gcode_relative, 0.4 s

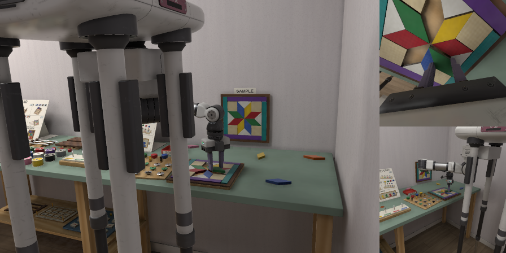R 531 -127 49, -1 0 -100, 71 -70 -1, 37. Base. Camera -609 -487 479, 90 37 -21, 37 -93 -4

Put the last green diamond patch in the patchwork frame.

G91 G1 X0.6 Y-0.1 Z-12.0 A-0.4 B0.2 C0.0 S52.4
